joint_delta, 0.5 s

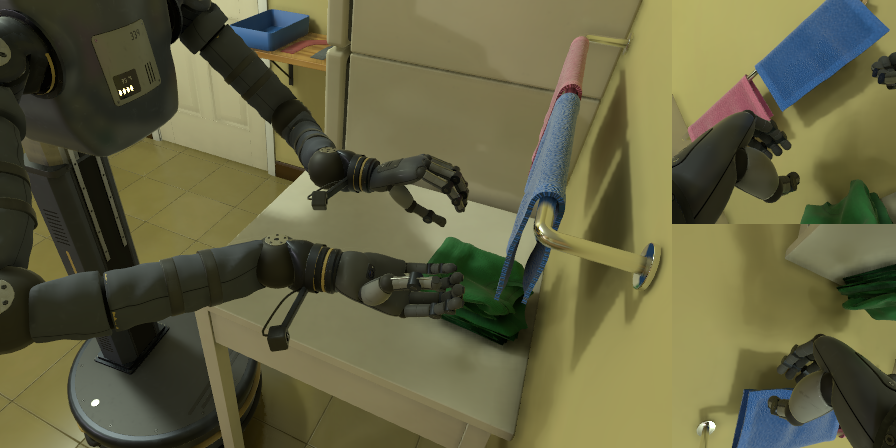R joints 50 42 -67 93 -38 -43 -56, 717 -231 1033, 78 -20 59, 62 39 -68, 31, tips 15 24 124, 21 70 126, 4 70 126, -13 70 122, -28 72 109. L joints 42 12 -57 88 -48 -50 80, 697 -5 989, 86 -8 -51, -50 4 -86, 31, tips 14 -24 124, 21 -69 125, 4 -70 125, -13 -70 122, -28 -73 109. Torso joints 685. Base. Camera 717 -635 1422, -25 75 -61, 94 34 4

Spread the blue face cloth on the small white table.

R549470435473536370262501t500500500i500500500m500500500r500500500l501500500 L500500500500500500500501t500500500i500500500m500501500r500501500l500501500
